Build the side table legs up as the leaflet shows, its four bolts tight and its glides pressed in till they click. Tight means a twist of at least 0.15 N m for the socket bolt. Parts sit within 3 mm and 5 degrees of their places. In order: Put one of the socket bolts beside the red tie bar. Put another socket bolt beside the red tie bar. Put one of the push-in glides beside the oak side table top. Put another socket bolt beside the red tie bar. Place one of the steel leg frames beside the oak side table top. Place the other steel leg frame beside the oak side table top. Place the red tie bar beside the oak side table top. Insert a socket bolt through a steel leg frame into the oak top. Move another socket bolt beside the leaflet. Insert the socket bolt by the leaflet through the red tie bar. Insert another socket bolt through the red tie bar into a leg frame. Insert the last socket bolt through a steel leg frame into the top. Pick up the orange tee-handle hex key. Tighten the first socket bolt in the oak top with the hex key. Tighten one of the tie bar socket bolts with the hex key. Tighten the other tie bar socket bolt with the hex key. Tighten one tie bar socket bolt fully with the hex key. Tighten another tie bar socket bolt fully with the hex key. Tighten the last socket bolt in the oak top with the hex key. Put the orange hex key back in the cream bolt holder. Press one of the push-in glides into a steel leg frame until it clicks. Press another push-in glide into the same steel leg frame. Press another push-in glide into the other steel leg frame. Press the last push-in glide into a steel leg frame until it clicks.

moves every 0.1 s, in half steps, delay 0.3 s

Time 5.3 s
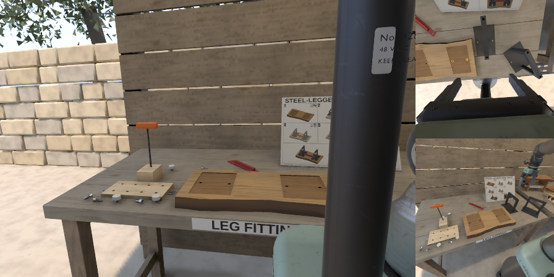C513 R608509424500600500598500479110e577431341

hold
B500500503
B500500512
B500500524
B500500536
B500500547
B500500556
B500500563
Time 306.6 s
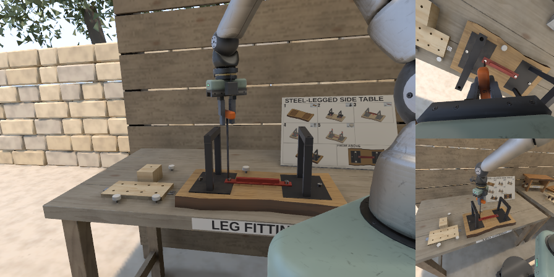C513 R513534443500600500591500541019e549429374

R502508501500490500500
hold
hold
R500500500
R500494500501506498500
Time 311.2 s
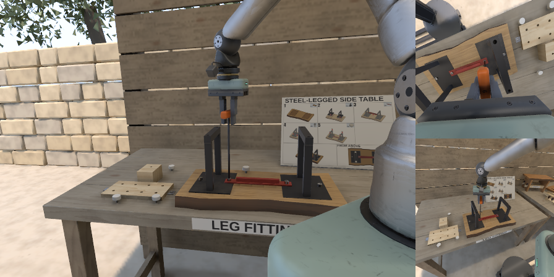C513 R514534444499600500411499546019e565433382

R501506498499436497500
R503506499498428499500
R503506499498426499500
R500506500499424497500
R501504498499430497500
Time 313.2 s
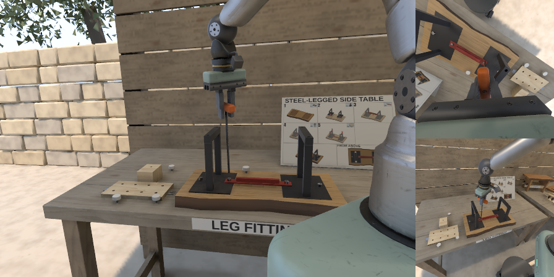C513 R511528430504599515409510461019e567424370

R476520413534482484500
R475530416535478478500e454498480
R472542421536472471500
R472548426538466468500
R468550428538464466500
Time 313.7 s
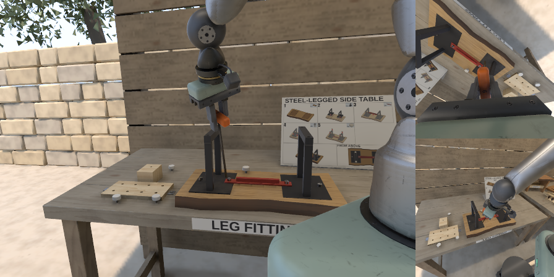C513 R504532405512588547418535455019e556417351

R468552433538464466500
R472558442536464462500
R477562454533466459500
R485564469532468456500
R489564483530472457500
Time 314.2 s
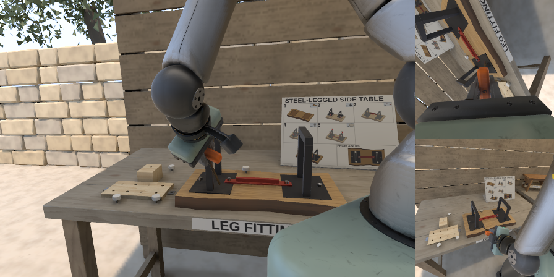C513 R496547386515560579453575452019e524432362

R494554494523478465500
R497540501518484475500
R501524507509490487500
R501514512503496495500
R502506513
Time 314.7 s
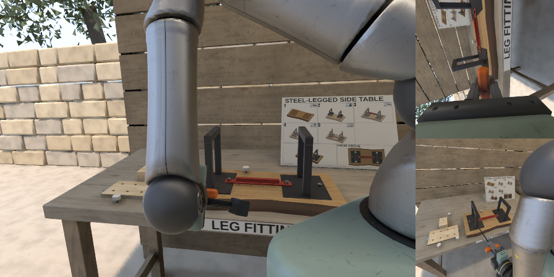C513 R494562382510533594494595468019e495459360

R501502507
R501500503
hold
hold
hold
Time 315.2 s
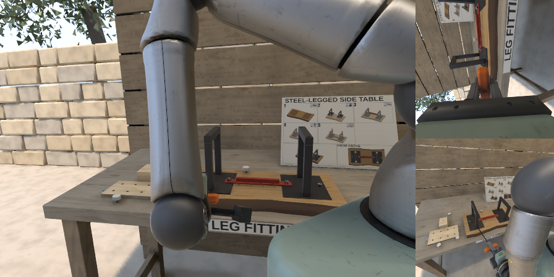C513 R494564384509531595497595469019e494462360

R498500504
R499502506
R501502507
R501502507
R499500506e504504509
R499500506
R501500507
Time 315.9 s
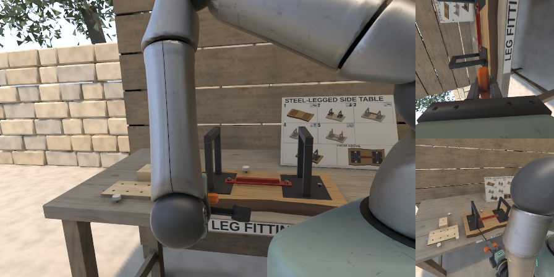C513 R494565385509531595497595469019e494462361

R502502508
R502502510
hold
R502500510
R502502510
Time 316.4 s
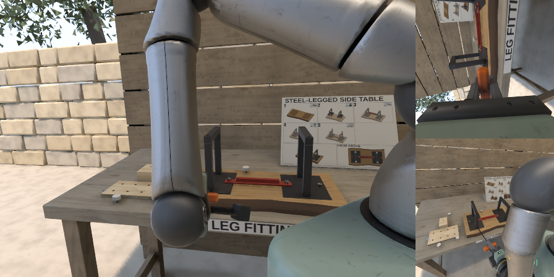C513 R494565386509532594497595469019e495462362

R502502513
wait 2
R502500510
R502500505
R502494496501500503500
R501486489497504505500
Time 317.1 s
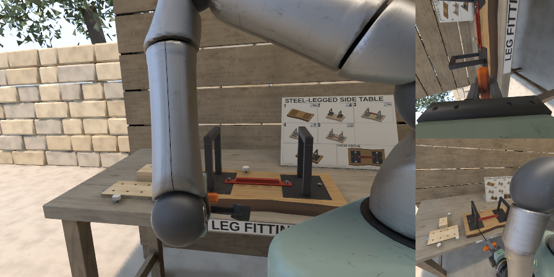C513 R494565386509532594497595468019e495462362

R502466488488510514500
R504446493477518526500
R511430506467526537500
R513420518461530543500
R520420531460536545500
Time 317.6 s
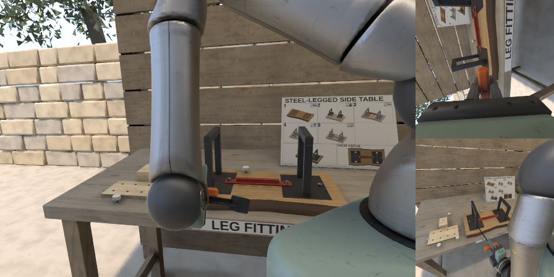C513 R494558384512542590483590460019e504450362

R525430543460540542500
R531440557462544541500
R537448570463550539500
R540454574464550538500
R542458574465550536500
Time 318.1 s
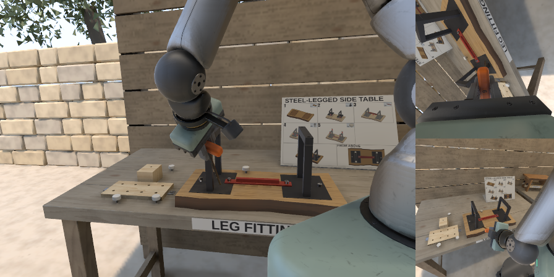C513 R501538394515577562434555448019e545420354

R548468571468552535500e555496507
R558482565471556530500
R570498560470558522500
R577508555472558519500
R578516549475554516500
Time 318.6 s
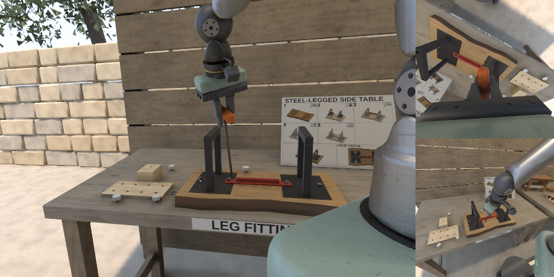C513 R514528414508596527403514480019e563416352

R573520541477548513500
R560522532485536508500
R546522520491522504500
R528516508495510502500
R514510503
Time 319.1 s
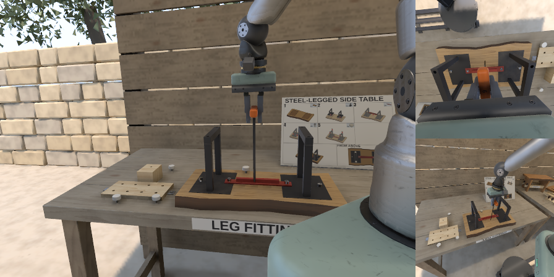C513 R533532427501600502403500525019e573421364

R504506500
hold
hold
R500498500
hold
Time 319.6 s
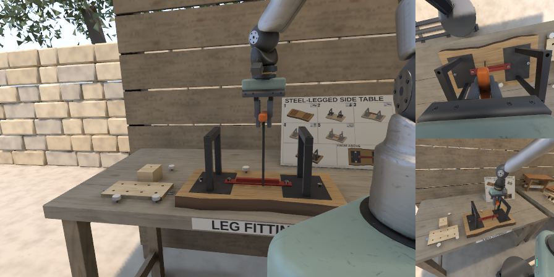C513 R537535428500600500405500530019e575422366

hold
R508498502500508500500
R518494505500520500500
R528490508500536500500
R537488511500554500500
R541484513499570502500
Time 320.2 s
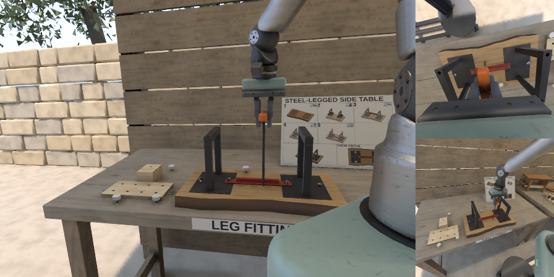C513 R539534428500600500406500534019e575422365

R540482514500580500500
R538486514500584500500
R537492511500580500500
R536500510500566500500
R529508509500548500500
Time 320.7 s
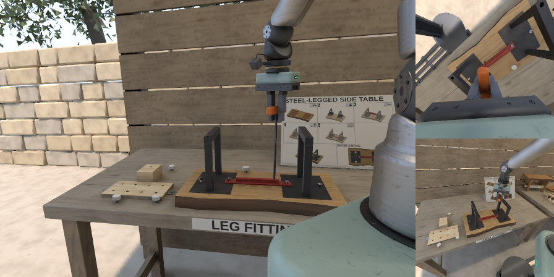C513 R549531432500600500444500583019e575420362

R520514506500528500500
R512514502500514500500
R504512500
R502508501
R500504500
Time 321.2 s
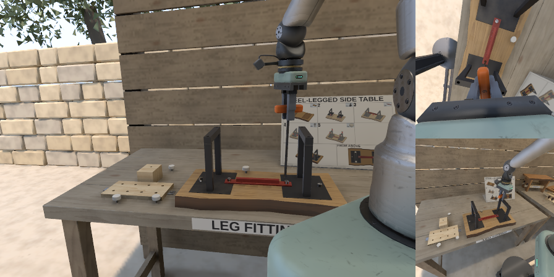C513 R557532434499600500488500599019e575420363

hold
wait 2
R502502501
R504504502
R502506501
R500508500
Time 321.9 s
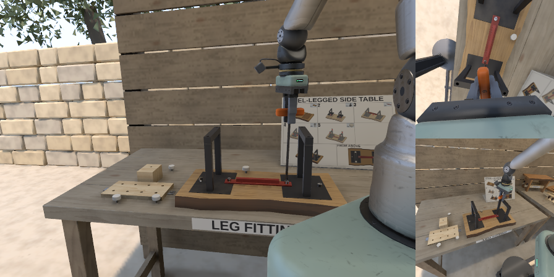C513 R557534434499600500489500599019e575421363

hold
hold
hold
R500500500500542500500
R498502499498584499500
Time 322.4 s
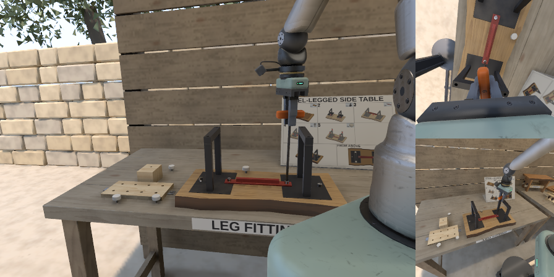C513 R557535434499600500489500599019e575421364

R498502499498596499500
R499502497500596500500
R499502497500596500500
R498502499498596499500
R497502501498598499500
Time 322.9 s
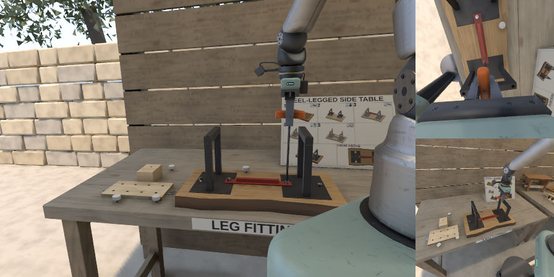C513 R557535434499600500547500588019e571421364

R497502501500598500500
R497502501500596500500
R497502501500596500500
R499500502500596500500
R499500502500590500500
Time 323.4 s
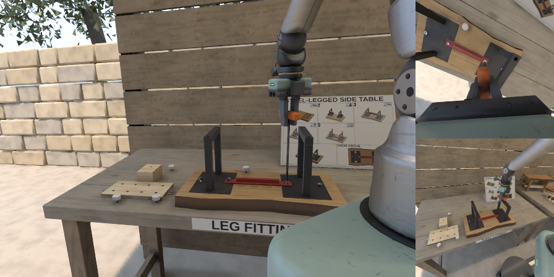C513 R556536434499600500599501514019e565421363

R499500502500556500500
hold
R500500500500502500500
hold
R500500500500504500500
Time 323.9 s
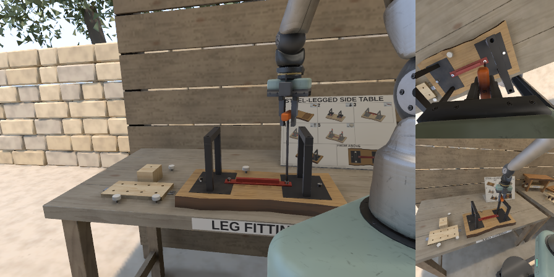C513 R556536434499600500584501446019e562421363

R499500502500526500500
R499500502500550500500
R499500502500558500500
R499500502500556500500
R500500500500534500500
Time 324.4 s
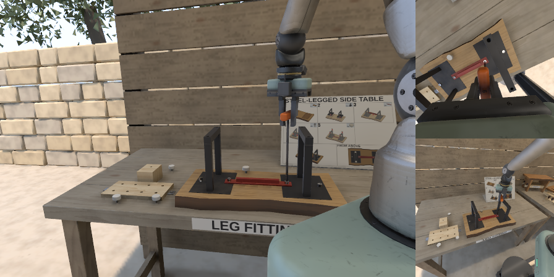C513 R556536434499600500575500434019e561421363

R500500500500512500500
hold
hold
R500500500500526500500e502500501
R499500502500552500500
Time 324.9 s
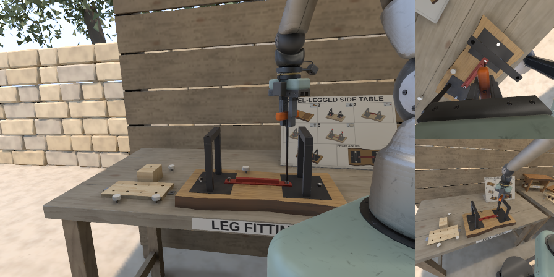C513 R556536434499600500550500413019e559421363

R499500502500562500500
R499500502500558500500
R500500500500536500500
hold
R500500500500506500500
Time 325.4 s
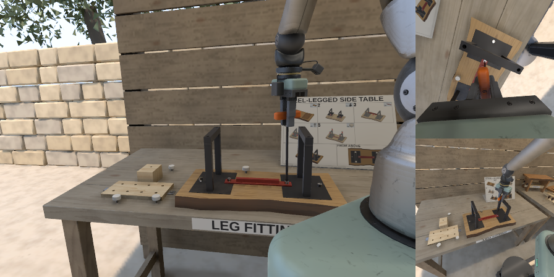C513 R556536435500600500516500401019e558421363

hold
hold
R500500500500492500500
R500498500500482500500
R500494500500486500500
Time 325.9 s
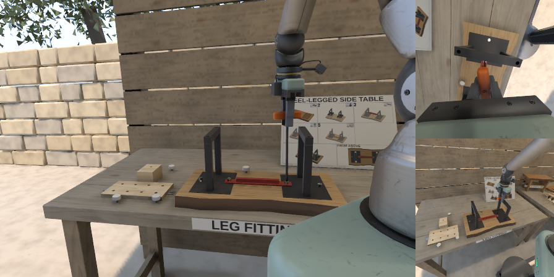C513 R556536435500600500506500400019e557421363

R500492500500494500500
R500494500
hold
hold
hold
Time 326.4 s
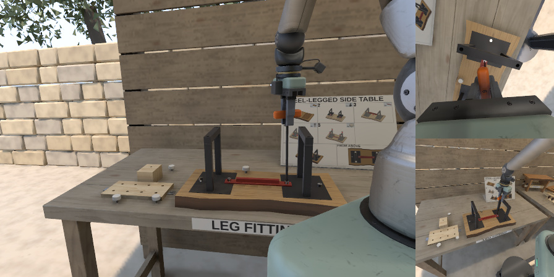C513 R556535435500600500515500401019e558421363

R497494501500496500500
R493486501500490500500
R481476506500478500500
R469468511500460500500
R453462516500440500500
R442458519502426501500
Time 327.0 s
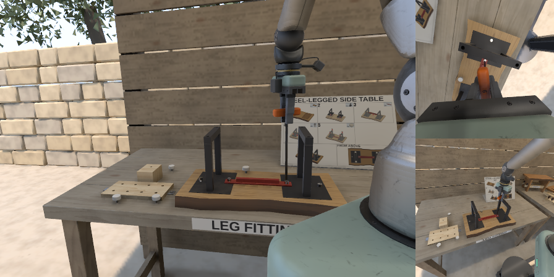C513 R555533435500600500521500402019e558420362

R440460520502414501500
R445466518500408500500
R457476513500406500500
R469486506500404500500
R483494502500404500500
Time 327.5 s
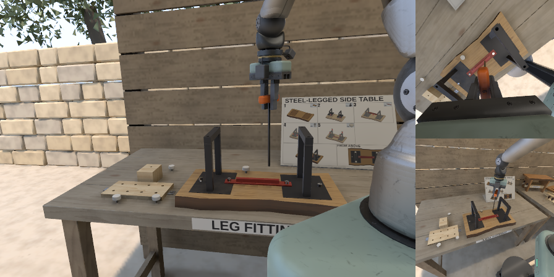C513 R540522440499600500578501437019e557421362

R490500502500406500500
R496502500500406500500
R495502497502406501500
R495502497502404501500
R494502499500402500500
